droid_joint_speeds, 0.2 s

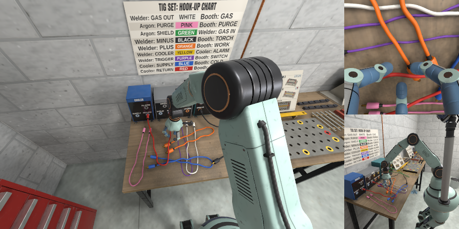R joints -14 31 101 4 42 -130, 469 137 66, -3 7 -100, -78 62 7, 31, tips 0 -24 147, 20 12 146, -20 12 146. Torso joints 283. Base. Head -8 46. Camera 52 198 685, 69 -9 -72, -14 -99 0

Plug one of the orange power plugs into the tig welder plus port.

[0.02, 0.25, 0.03, 0.03, -0.29, -0.05, 0.78, 0.000, 0.000, 0.000, 0.000, 0.000, 0.000, 0.000, 0.000, 0.000, 0.000, 0.000, 0.000, 0.00, 0.00, 0.00]
